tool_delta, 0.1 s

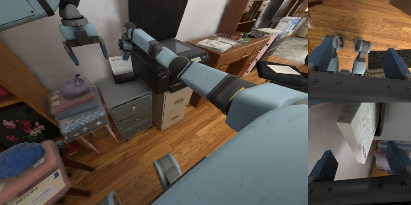R -220 299 775, -44 87 23, 31 39 -87, 93. L -241 167 395, 0 100 0, 85 0 53, 94. Camera 511, 0 73 69, 100 0 0

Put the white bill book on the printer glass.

R501501508499500500500 L500500500
